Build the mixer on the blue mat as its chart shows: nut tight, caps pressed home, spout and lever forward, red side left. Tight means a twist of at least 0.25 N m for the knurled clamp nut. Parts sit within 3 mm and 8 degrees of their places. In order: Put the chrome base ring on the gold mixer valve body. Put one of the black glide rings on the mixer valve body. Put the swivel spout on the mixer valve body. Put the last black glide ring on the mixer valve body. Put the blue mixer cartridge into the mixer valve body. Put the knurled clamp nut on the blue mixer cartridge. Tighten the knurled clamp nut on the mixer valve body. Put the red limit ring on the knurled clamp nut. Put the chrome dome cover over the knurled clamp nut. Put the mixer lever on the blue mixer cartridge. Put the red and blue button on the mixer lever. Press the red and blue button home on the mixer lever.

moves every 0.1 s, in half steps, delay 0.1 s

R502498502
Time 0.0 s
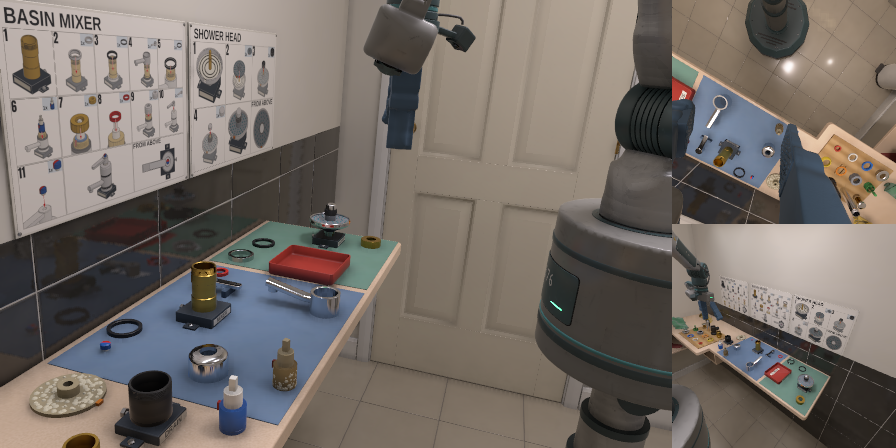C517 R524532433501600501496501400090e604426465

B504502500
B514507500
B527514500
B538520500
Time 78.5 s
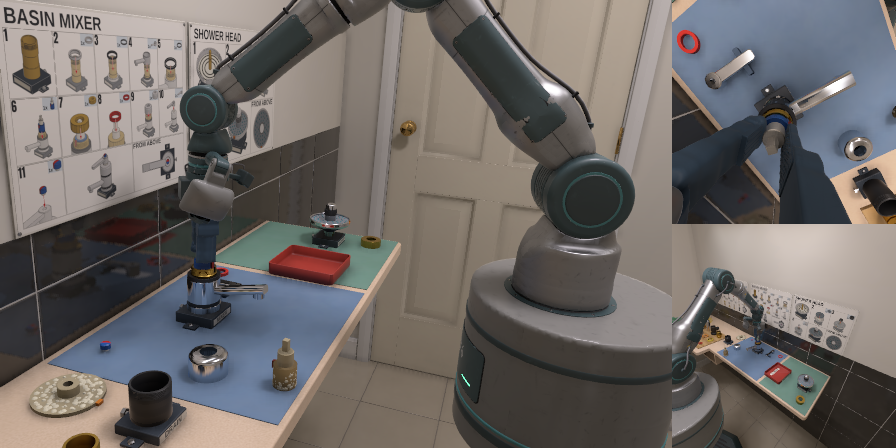C517 R452593476498600498540499409022e531472469

R505504504
R504504502503500499500
R503504499
R502504496501498498500
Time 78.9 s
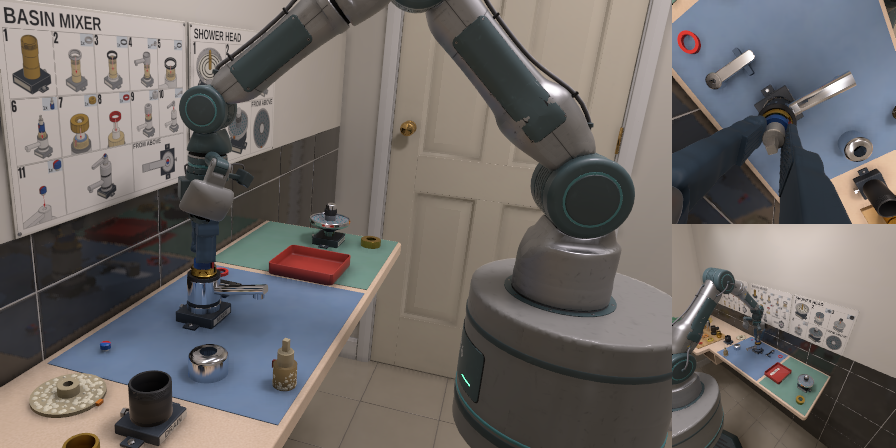C517 R452593476498600499541500409023e531473468

R500504496
R500504496500498500500
R500504496
hold
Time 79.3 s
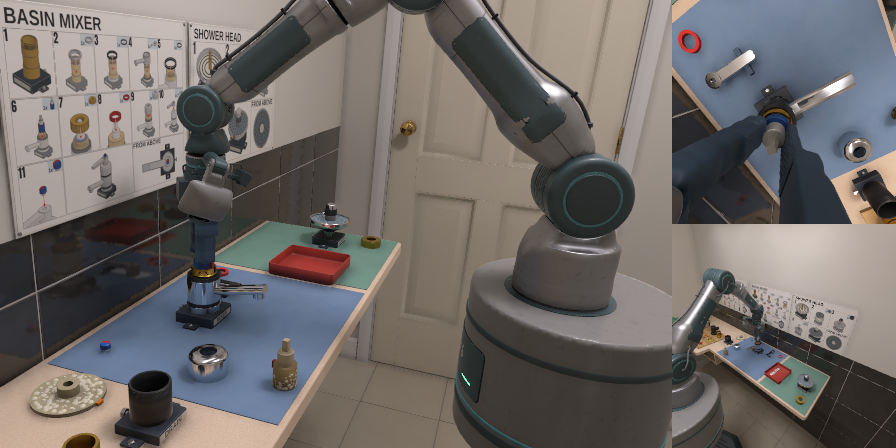C517 R452593476499600500542500409023e530473468

R503504497
R504504500
R505504498
R507504499
R510504498
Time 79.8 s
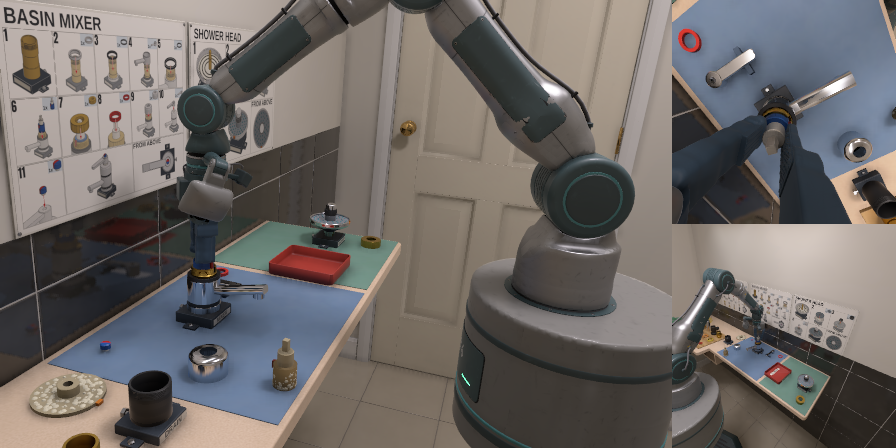C517 R452593476499600499542500409023e530473468

R512504499
R512504499
R512504499
R514504498
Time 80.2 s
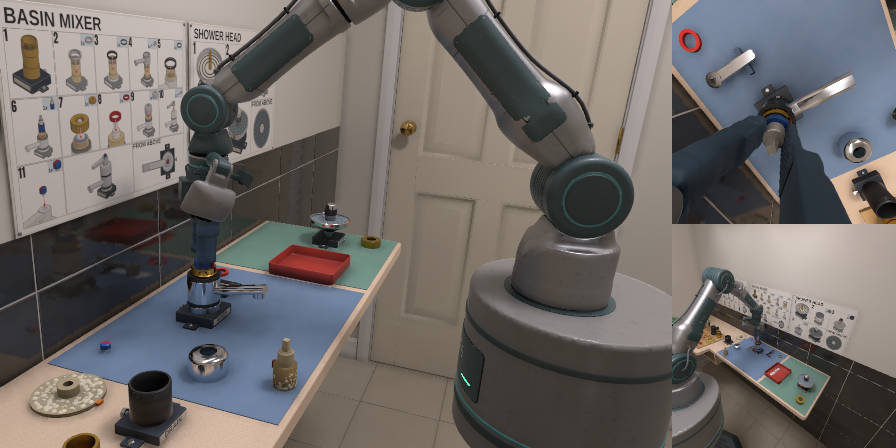C517 R452593476498600499542500409023e531472468

R515504496
R516506494
R514506493
R512506493499500497500
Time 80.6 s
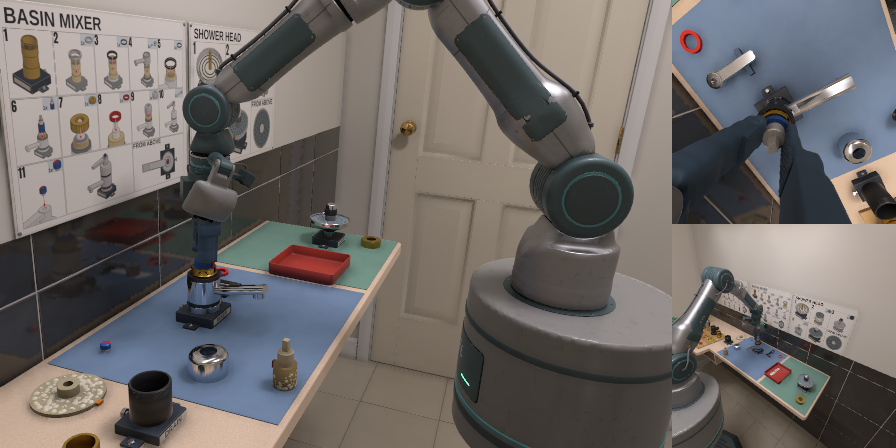C517 R453593476497600500542501409023e532471468

R507506494499498497500
R504506495
R501506498497498496500
R498506499
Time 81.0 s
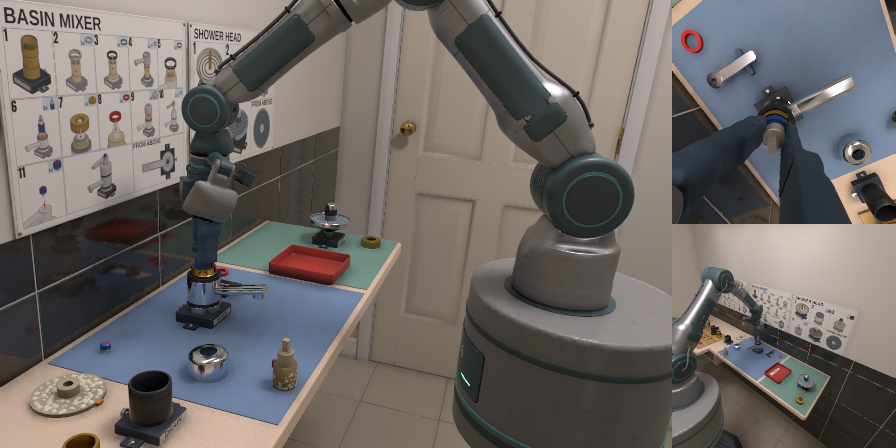C517 R453593476498600500543501410023e531472468

R497506501
R497504501
R501504498
hold
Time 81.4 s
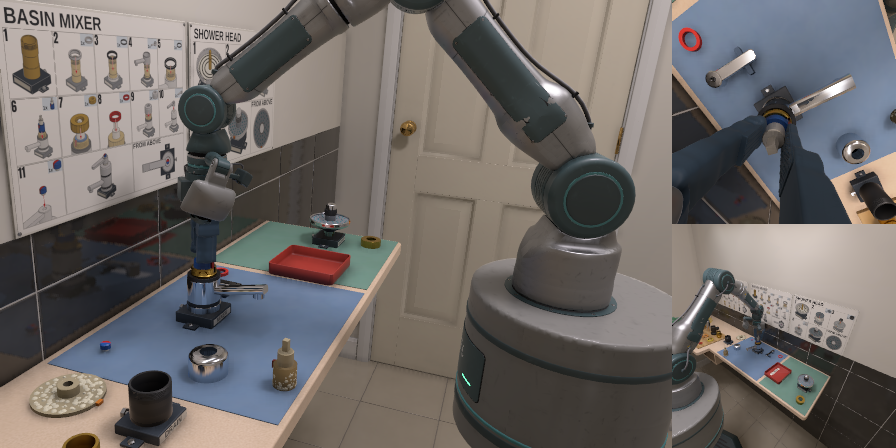C517 R452593476499600499543500410023e530473468

hold
R504502497
R504502497500502500500
R504504497
R503504499
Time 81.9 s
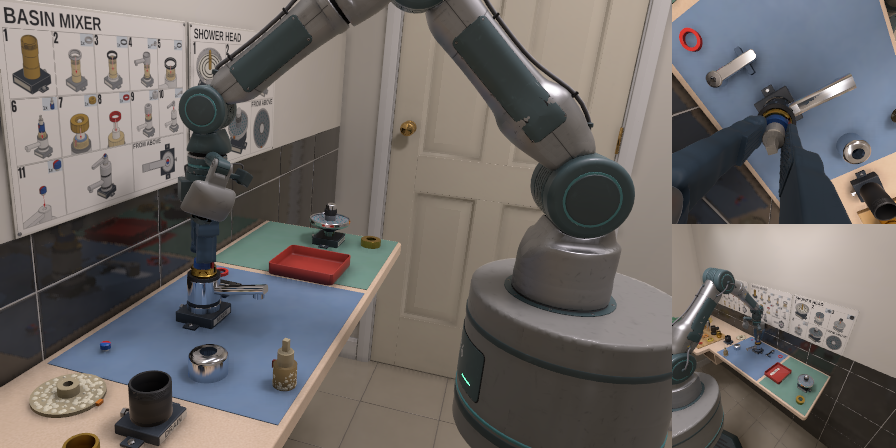C517 R452593476499600499543500410023e531473468

hold
R503502499
hold
R503504499
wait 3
R503506499500496500500
R503508499500494500500
R503512499499494502500
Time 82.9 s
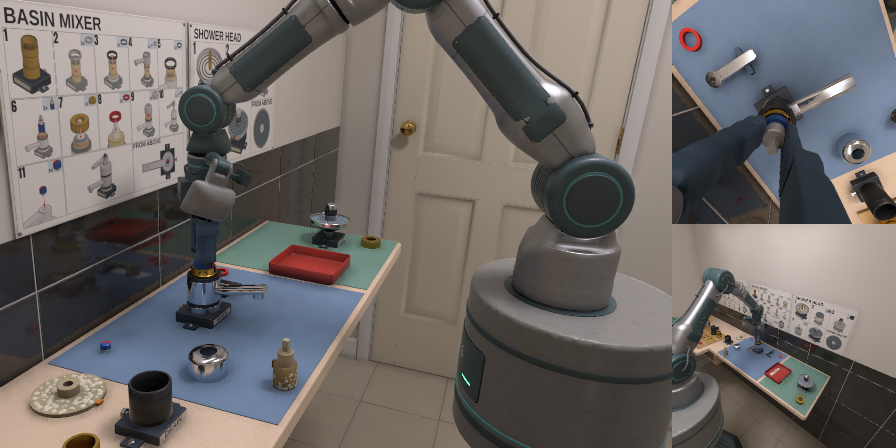C517 R452593476499600499544500410023e530473468

R503516499
R503520499500498500500
R503524499
R502498501
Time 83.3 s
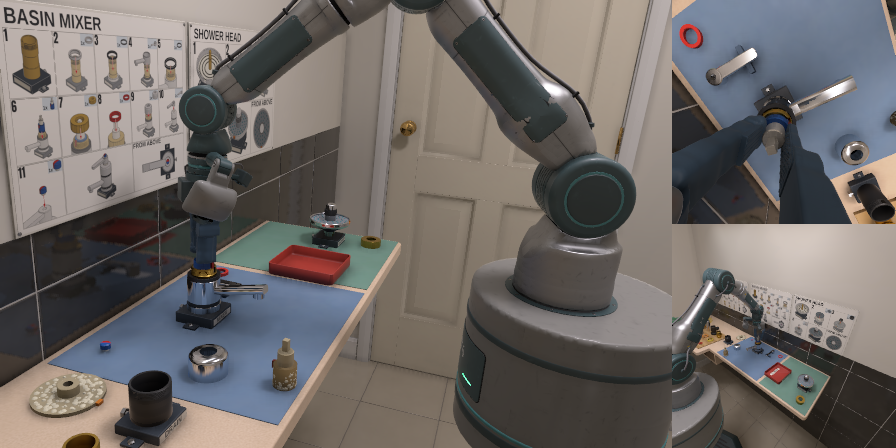C517 R452593476499600499546499411023e530473468

hold
R503498499
hold
hold
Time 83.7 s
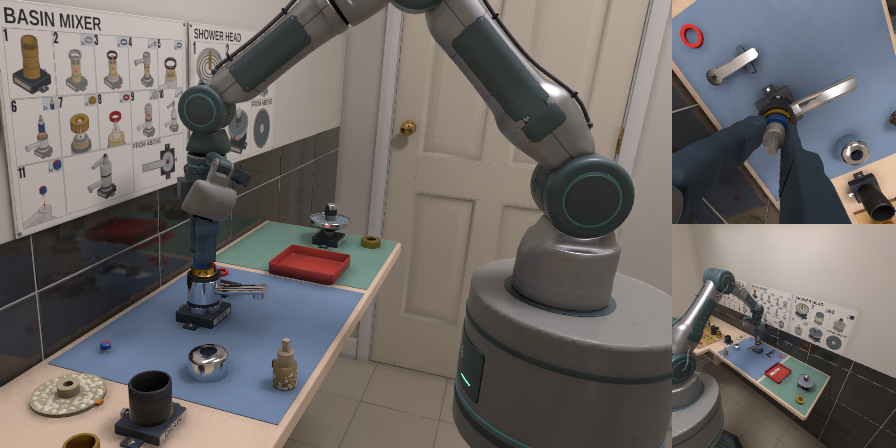C517 R452593476499600499546500411023e530473468

hold
R504480500
R504460500
R503450499500498500500
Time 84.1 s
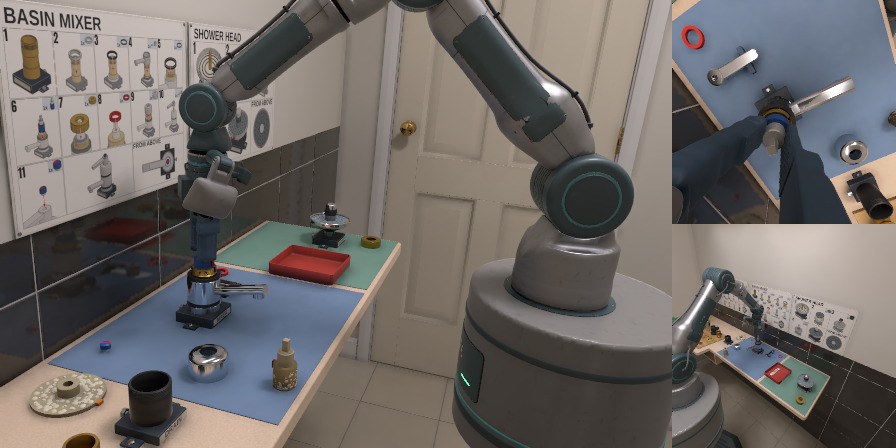C517 R452591476499600499546500411022e531472468

R503456499
R503472499
hold
hold
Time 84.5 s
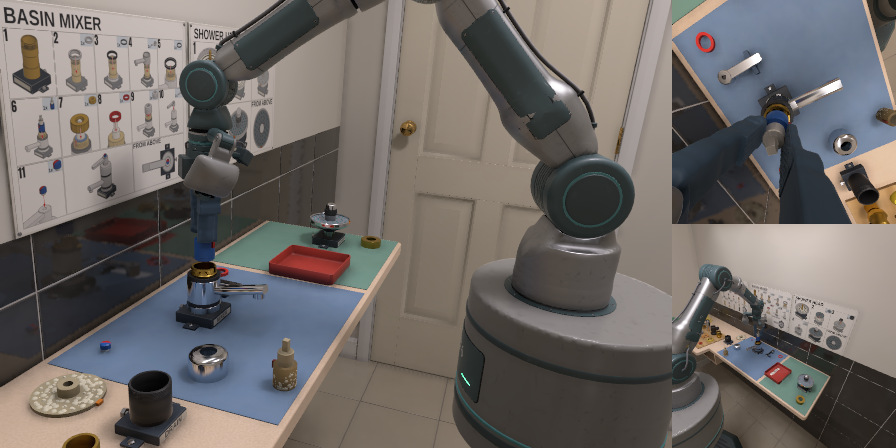C517 R453584476499600499547499412022e535469468

hold
hold
R502500501499496502500
R502504501499494502500
R503506499500494500500
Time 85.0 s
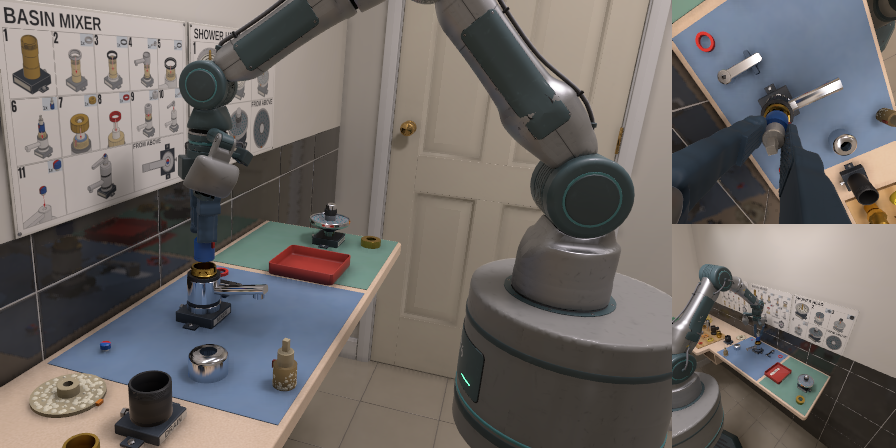C517 R453584476499600499548499412022e535469468

R503504499500494500500
R503502499500492500500
R503502502499492502500
R502502501499492502500
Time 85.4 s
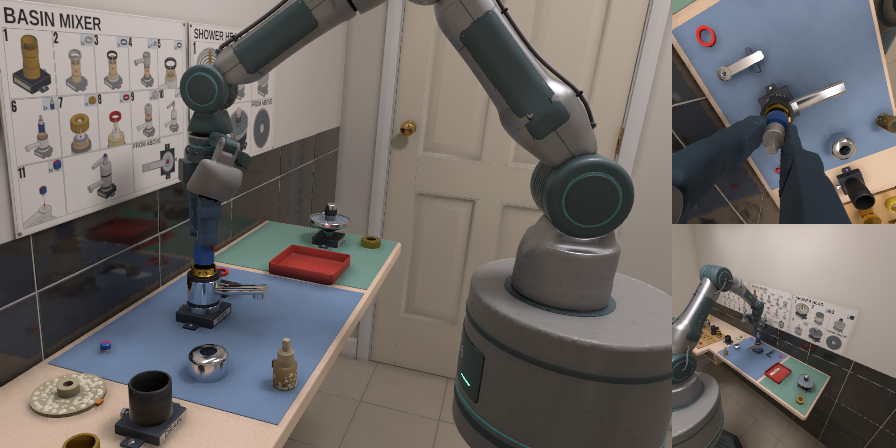C517 R453585476499600498552499415022e534470468

R502502501500492500500
R503504499500492500500
R503504499500494500500
R503506500500496500500
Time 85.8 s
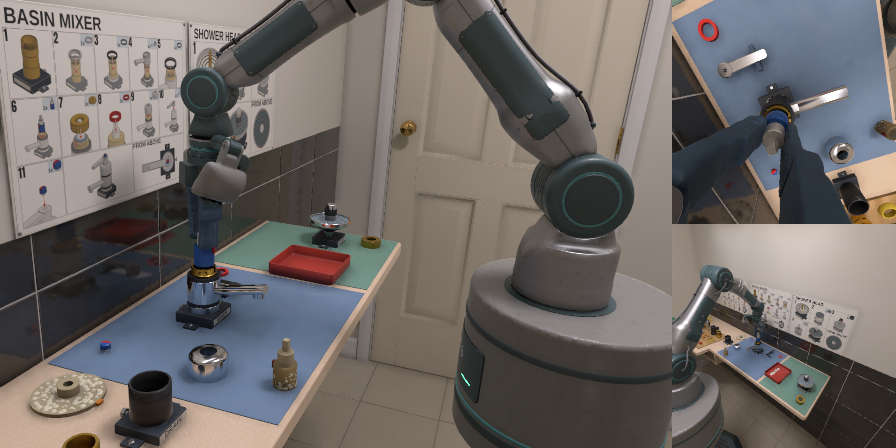C517 R453587476499600498558499418022e533470468

R503508500
R503510500
R503508500
R503508500
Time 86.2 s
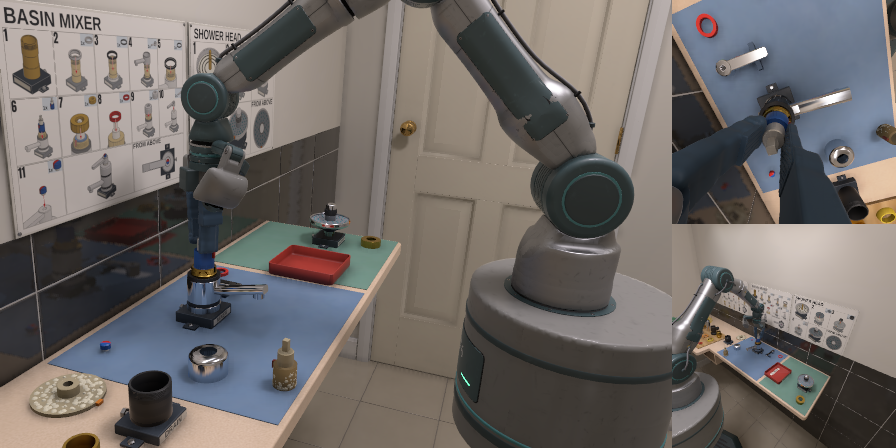C517 R453589476499600498559499419022e533471469

R503508500
R503510500
R503510500
R503508500
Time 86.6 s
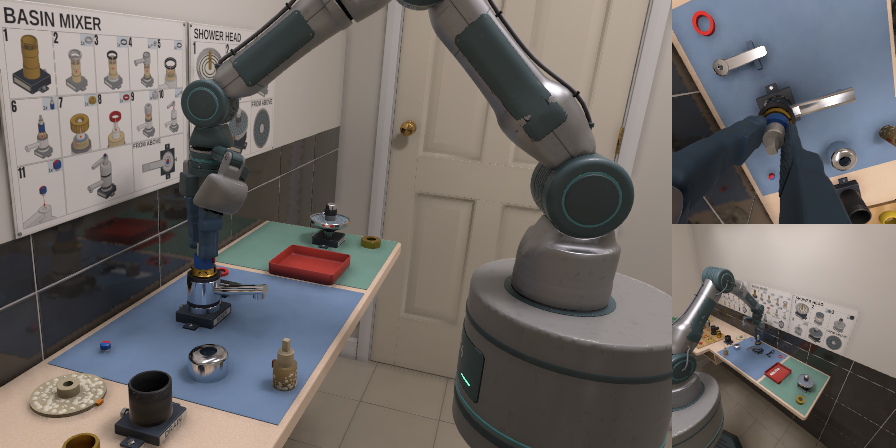C517 R453591476499600498559499419022e532472469

R503508500
R503510500
R503510500
R502508501
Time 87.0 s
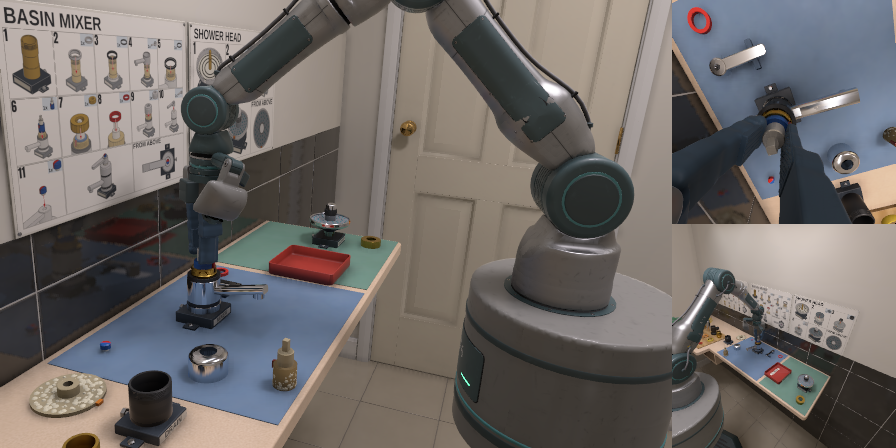C517 R453594476499600498559499419022e530473469

R502508501
hold
hold
R503502500500500500511
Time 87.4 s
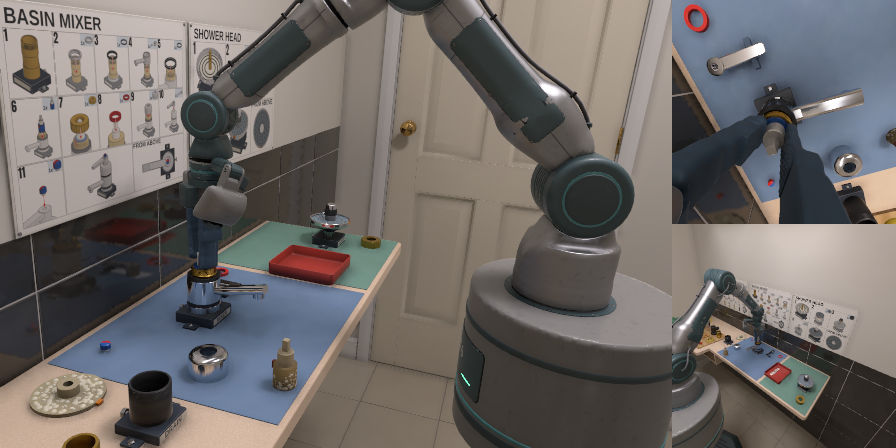C517 R453595476499600498559499419022e530473469

hold
hold
hold
R504500501
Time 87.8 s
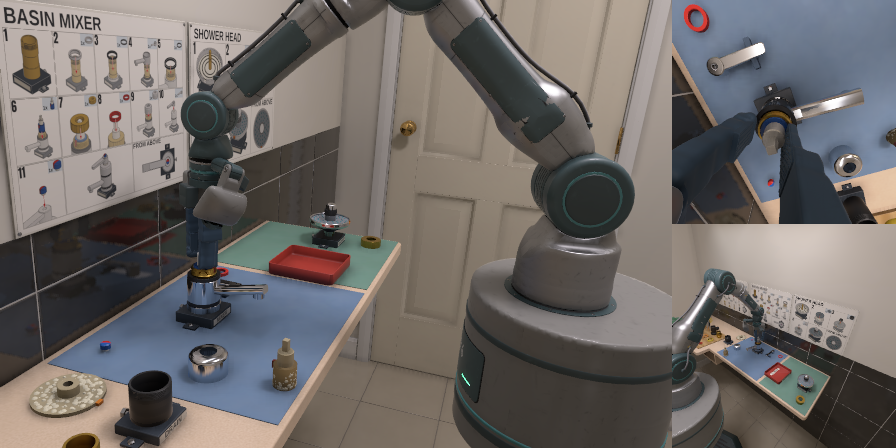C517 R453595476499600498559499419034e530473469

R506496499
R506488495
R505466496
R504442498
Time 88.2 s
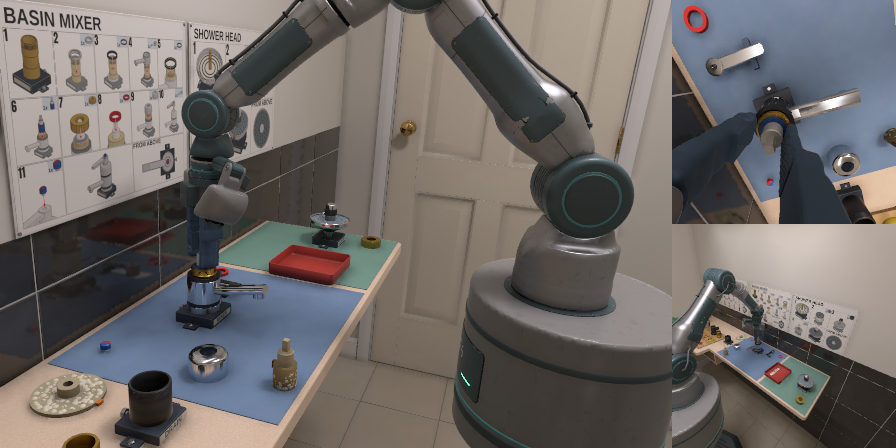C517 R453594476499600498559499419034e530473469

R504428501
R510428507
R523444529
R542464555
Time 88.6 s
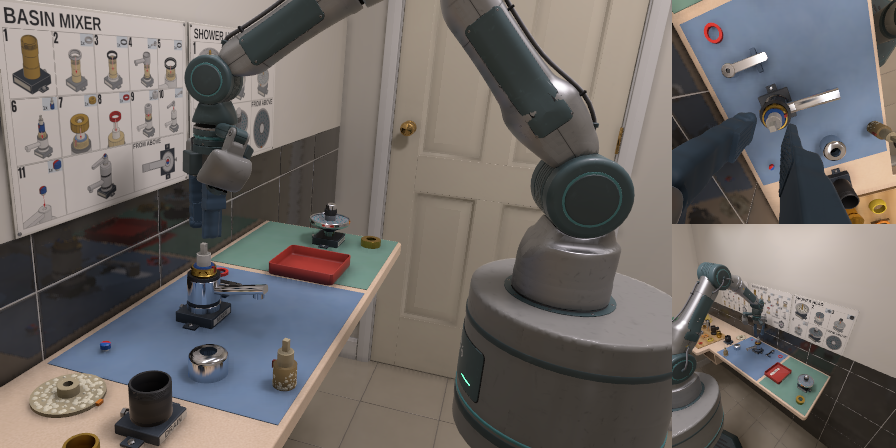C517 R455580477498600498559499419034e537467468

R560480578
R570486591500502500505
R576490597
R578494597503502500509
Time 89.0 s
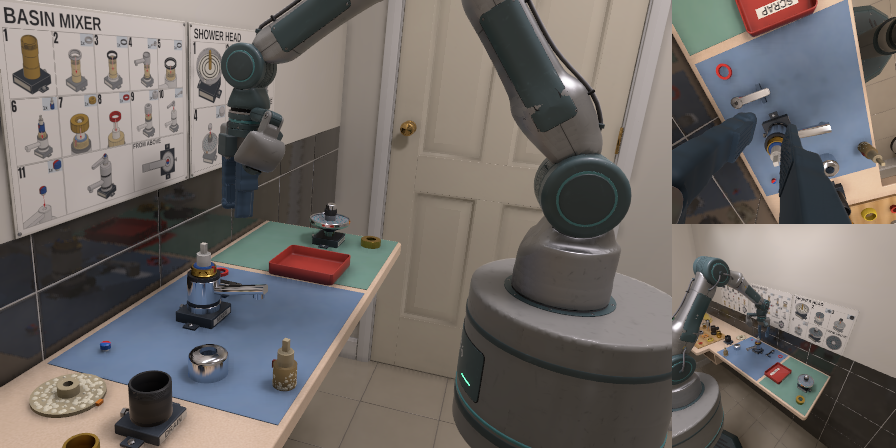C517 R469576496498600497558499419035e548460476

R578498597
R577500596502502497506
R576502597
R575504599504502498504
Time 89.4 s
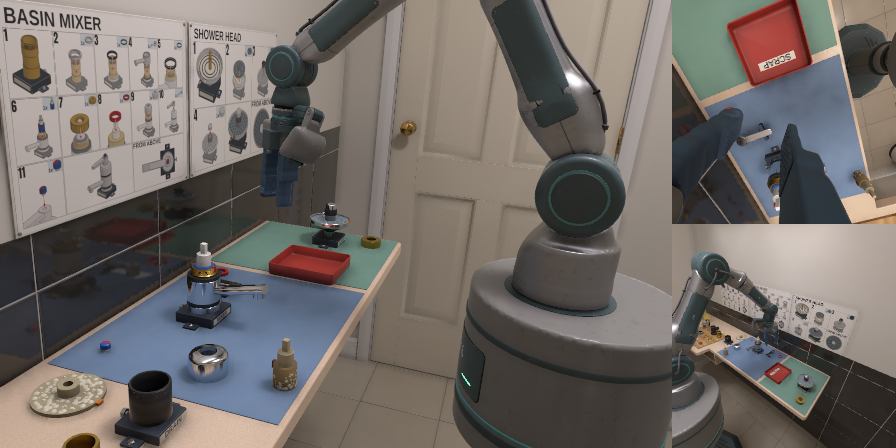C517 R483576515499600497557499418049e555458481

R578506598
R577508597503500499504
R577512597501502498500
R577512597502502497503
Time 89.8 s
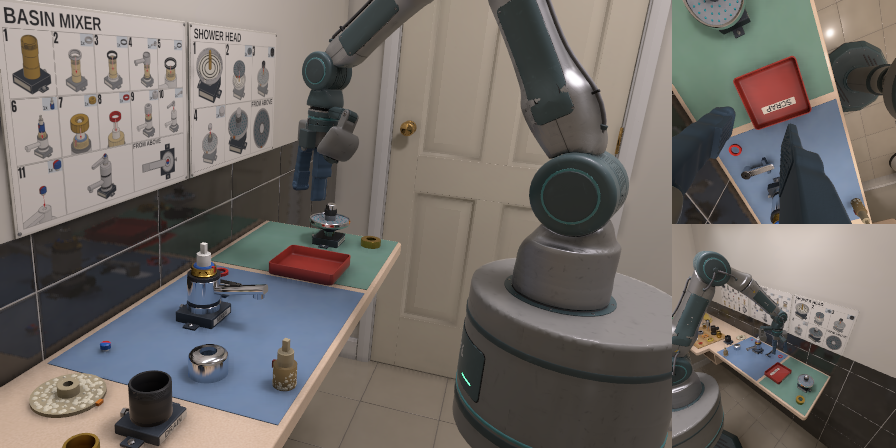C517 R502578538498600498556499417057e562457491

R576514598
R575516596
R576522595503502499500
R576526595
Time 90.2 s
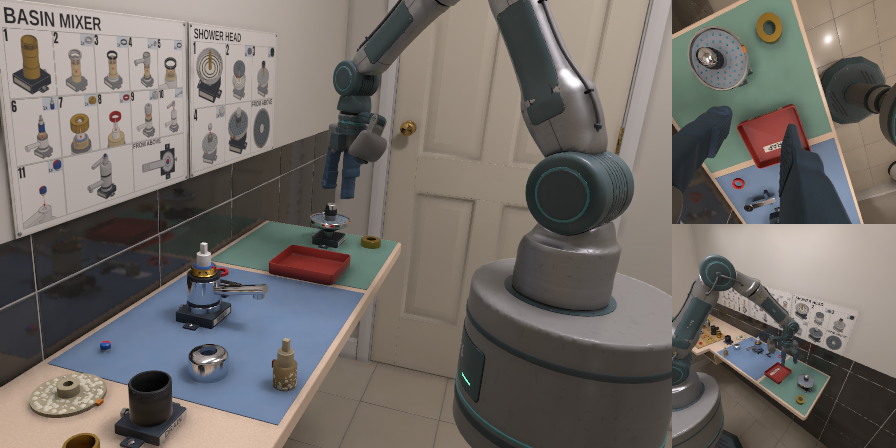C517 R517582559499600498555499417060e566460501

R574530595504502498500
R572536591
R564548581
R555558570503502499500
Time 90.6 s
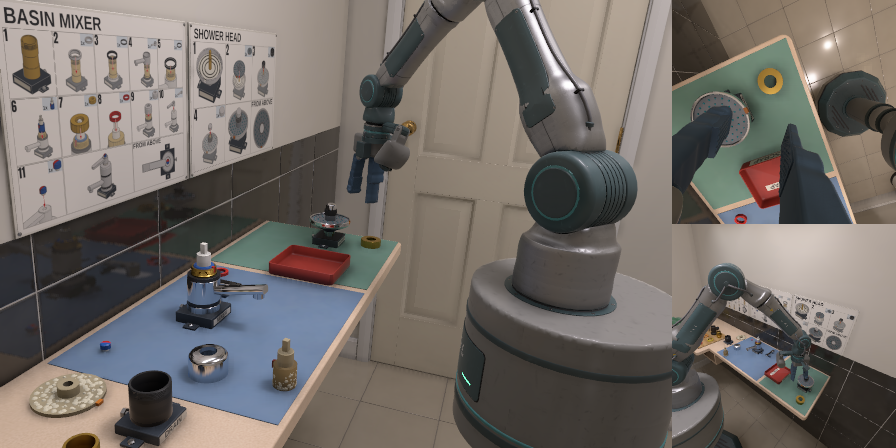C517 R532591578499600498555499416060e569466514

R535570545
R517576521
R506566506
R502548501
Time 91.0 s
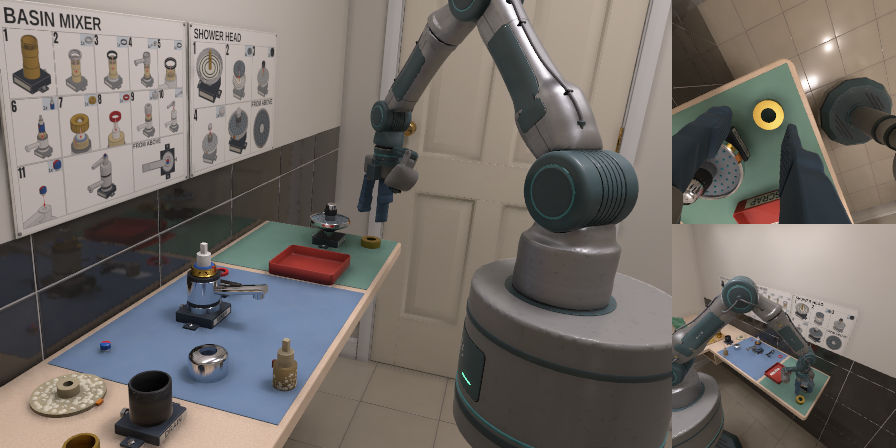C517 R537606584500600499554499416060e568474524

R501524498
hold
hold
hold
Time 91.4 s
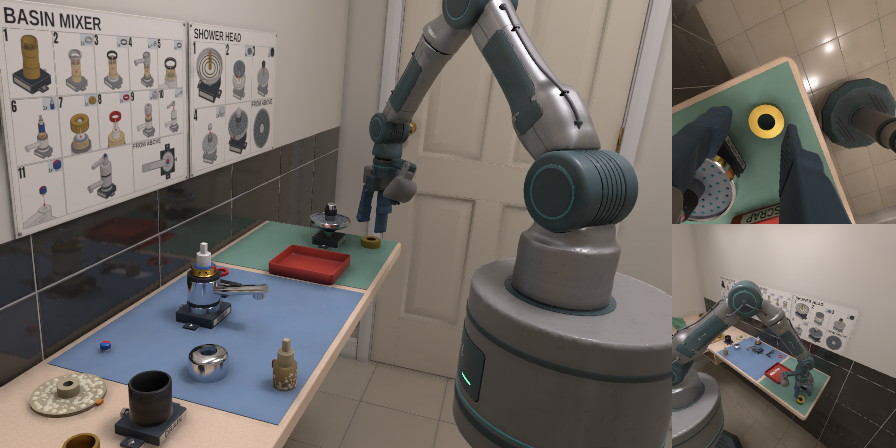C517 R537609584500600499554500416060e567475526

R501498498
R501506498
R502518497
R502528494
R502536494
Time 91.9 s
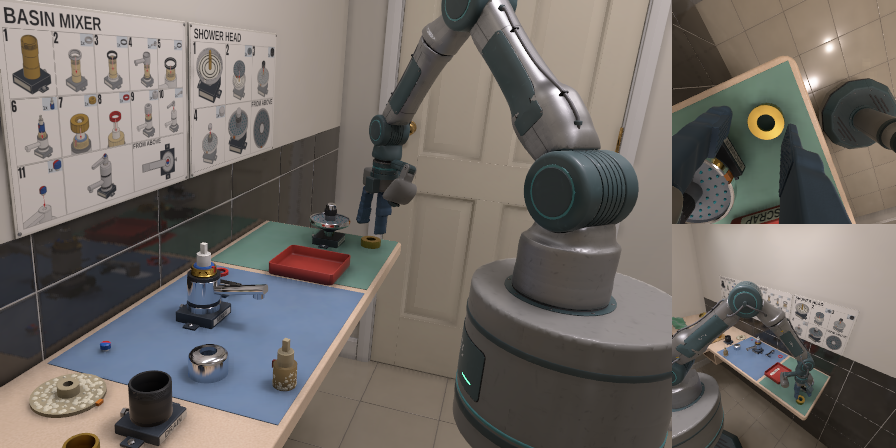C517 R537612584500600499554500416060e566477527

R502534497
R502526497
R500516500501500498495
R498508503
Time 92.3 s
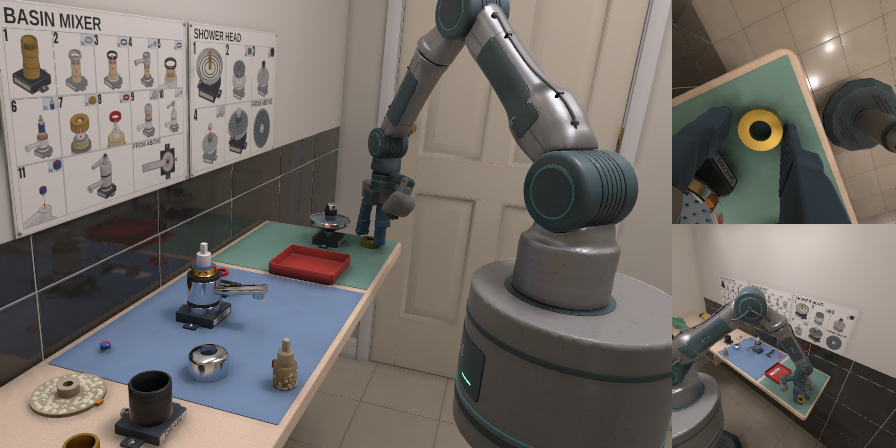C517 R537619583500600499554500416060e564481530

R498504503
hold
hold
hold
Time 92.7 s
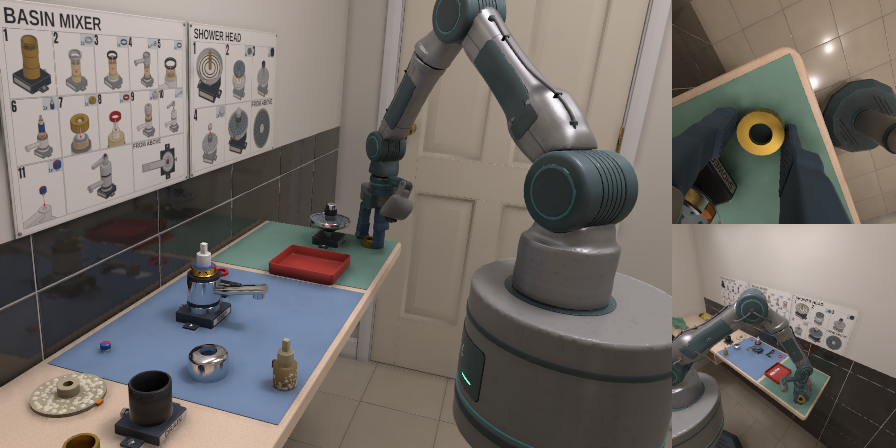C517 R537620584501600500554499416055e564482530

R501496498502500501492
hold
R503498499
hold
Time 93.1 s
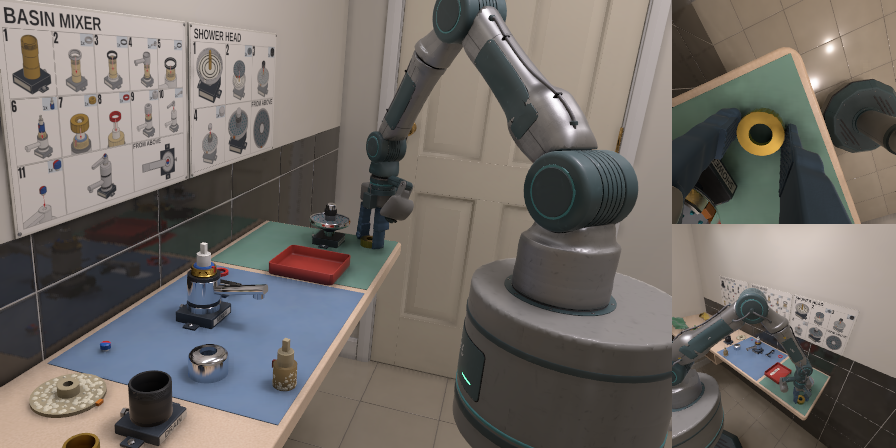C517 R536620584500600500554500416051e564481530

R503498499500500500494
R501496498
hold
hold
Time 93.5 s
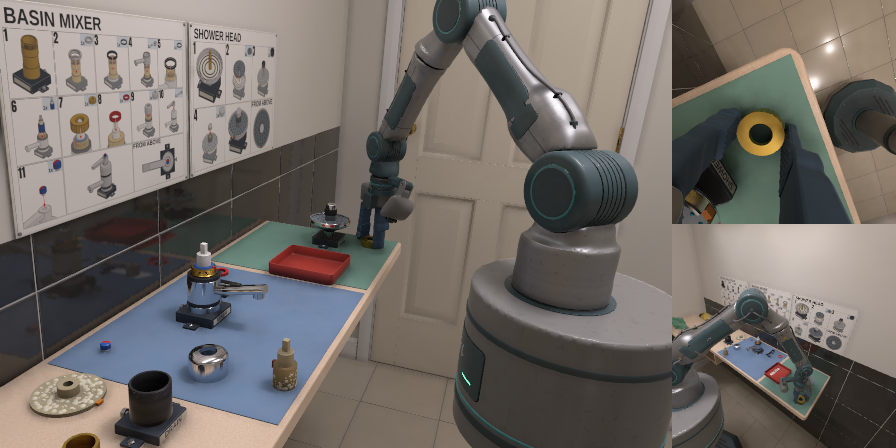C517 R537620584500600500554500416050e564481530

hold
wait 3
R501486498
R501472498
R502454497
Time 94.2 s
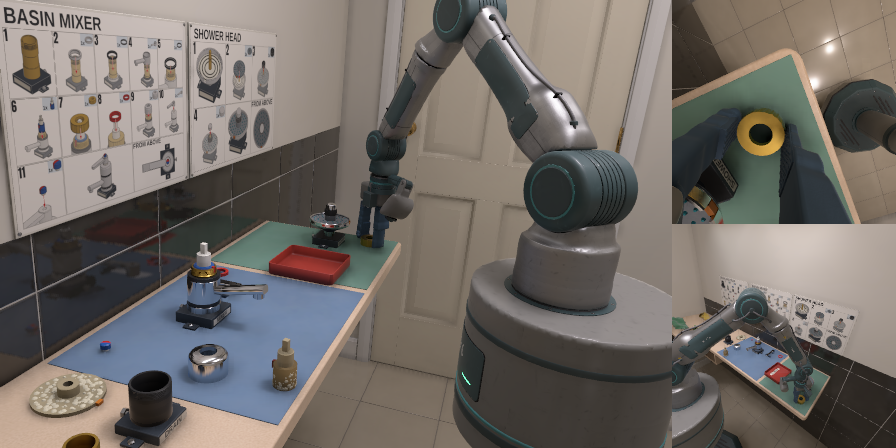C517 R536618584500600500554500416050e564480529

R502436497
R501410496
R495390490
R481386471
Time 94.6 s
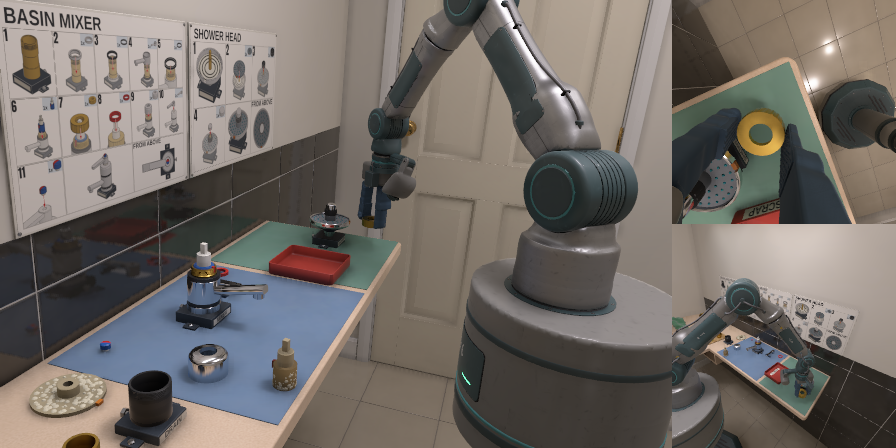C517 R536600583500600501554500416050e568471521

R466394449
R452412428
R442430414497500501500
R434446407
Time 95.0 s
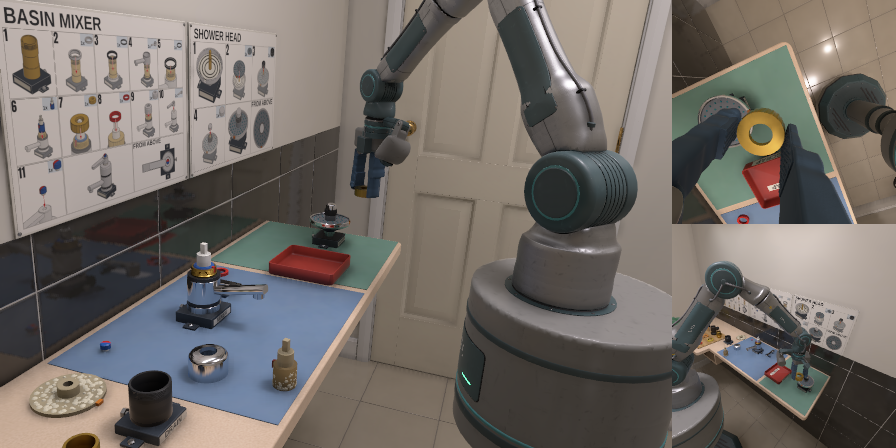C517 R526581570500600501554500416050e569461506

R432456403
R430464399
R428472398
R428478398
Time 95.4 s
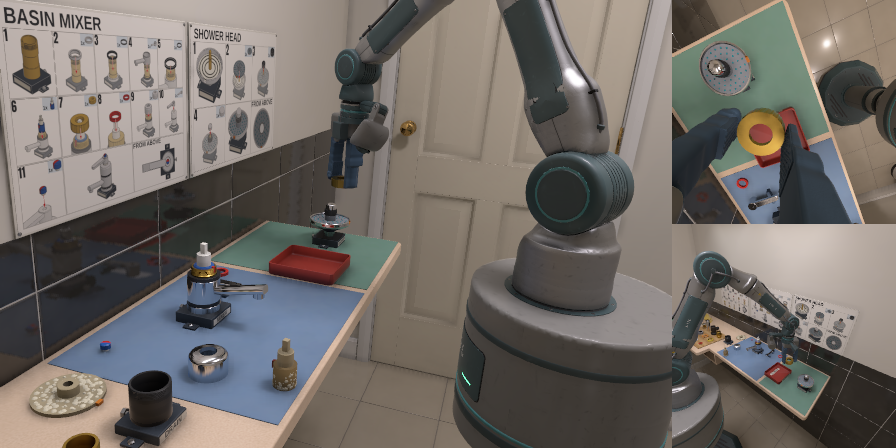C517 R511574550501600501554500416050e567456493

R426482397
R427488395
R427492395
R427496396
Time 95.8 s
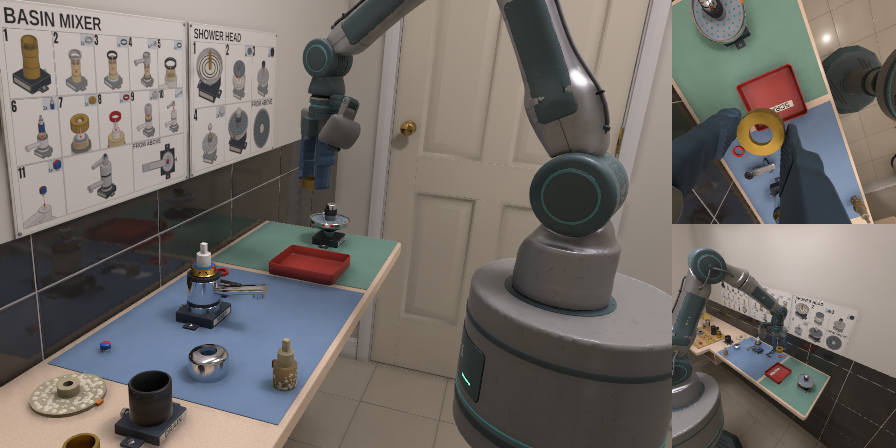C517 R495571528501600501554500416050e563455485

R425498394
R426500394
R427504395
R426506397
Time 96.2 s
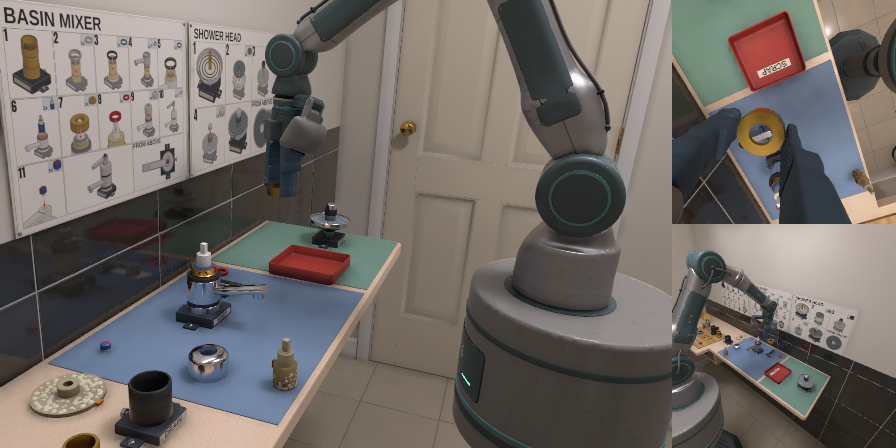C517 R481571509501600501554500416050e557456479

R426510397
R427514396
R429520397
R433524404498500503500
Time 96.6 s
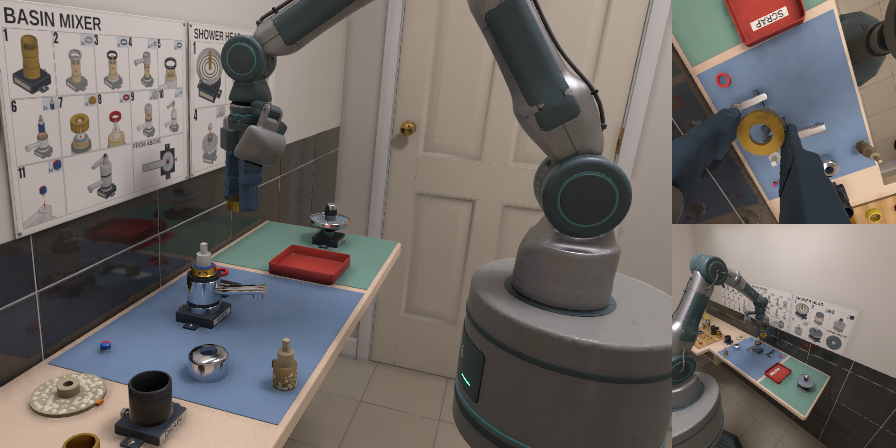C517 R466574488501600501554500416050e547460472

R442532420
R463546447
R481558474
R494556491
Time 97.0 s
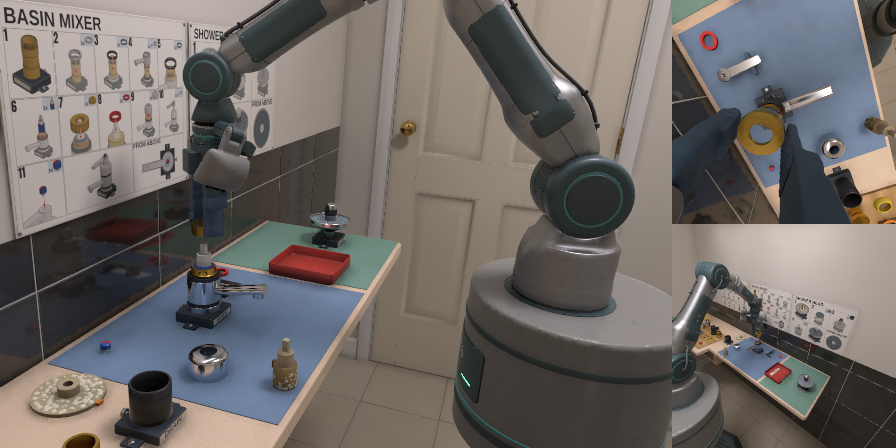C517 R455584473500600500554500416050e536468466

R501546498
R502526501
R502508501500500500500
hold
